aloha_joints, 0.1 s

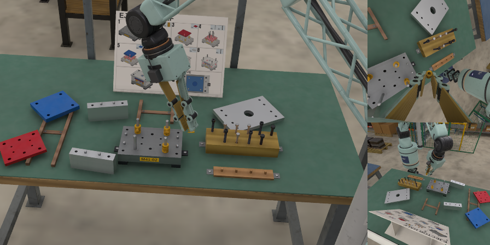R joints -50 46 88 -6 72 87, 518 538 159, -20 -40 -90, -51 -74 44, 19. Torso joints 163. Base. Camera -619 559 1069, 78 -1 -63, 3 -100 5
[-0.881, 0.810, 1.529, -0.105, 1.253, 1.522, 0.11, 0.163, 0.000, 0.000, 0.000]

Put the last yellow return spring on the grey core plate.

[-0.976, 0.791, 1.553, -0.243, 1.163, 1.639, 0.06, 0.163, 0.000, 0.000, 0.000]
